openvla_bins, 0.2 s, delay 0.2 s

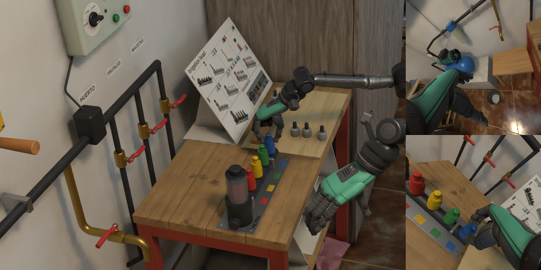R 201 10 2015, 9 84 53, -98 -3 22, 24, tips 15 27 124, 24 66 126, 6 66 126, -10 40 66, -21 39 59. L 276 167 1345, 12 84 54, 98 -18 7, 96, tips 15 12 123, 21 -106 124, 4 -106 125, -13 -107 122, -28 -104 102. Base. Camera 1970, -11 -83 -54

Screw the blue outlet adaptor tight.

128 128 128 131 153 144 17 129 137 124 127 123 126 128 123 126 128 128 127 129 128 126 128 128 128 128 128 128 255 128 128 128 128 128 128 128 128 128 128 128 128 128 128 128 128 128 128
